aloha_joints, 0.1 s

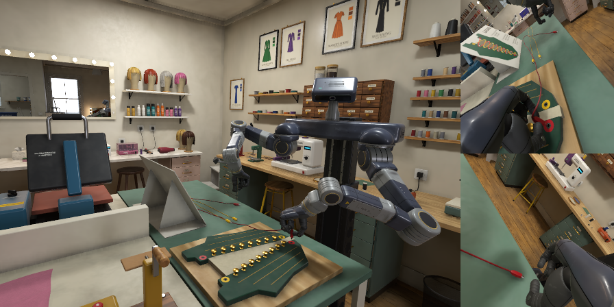R joints 75 102 -107 112 107 -103 -164, 263 -363 961, 3 4 -100, -96 -28 -4, 12, tips 17 28 106, 17 66 108, 6 43 74, -10 40 66, -22 39 59. L joints 46 56 -73 99 83 -77 -40, 434 69 943, 0 -6 -100, -11 99 -6, 1, tips 17 -35 106, 19 -55 108, 6 -45 63, -10 -43 56, -22 -42 51. Torso joints 588. Base. Camera 1197 527 1380, -69 -71 -17, -72 69 3
[0.795, 0.978, -1.277, 1.726, 1.451, -1.352, -0.690, 0.01, 0.017, -0.035, 0.106, 0.019, -0.055, 0.108, 0.006, -0.045, 0.063, -0.010, -0.043, 0.056, -0.022, -0.042, 0.051, 1.314, 1.778, -1.859, 1.947, 1.864, -1.803, -2.864, 0.12, 0.017, 0.028, 0.106, 0.017, 0.066, 0.108, 0.006, 0.043, 0.074, -0.010, 0.040, 0.066, -0.022, 0.039, 0.059, 0.588, 0.000, 0.000, 0.000]

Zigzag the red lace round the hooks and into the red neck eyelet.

[0.796, 0.976, -1.279, 1.726, 1.449, -1.350, -0.691, 0.00, 0.020, -0.057, 0.091, 0.024, -0.034, 0.091, 0.006, -0.044, 0.063, -0.010, -0.043, 0.056, -0.021, -0.042, 0.051, 1.291, 1.777, -1.906, 1.990, 1.774, -1.810, -2.927, 0.12, 0.017, 0.027, 0.107, 0.017, 0.066, 0.108, 0.006, 0.043, 0.074, -0.010, 0.040, 0.066, -0.021, 0.040, 0.059, 0.589, 0.000, 0.000, 0.000]
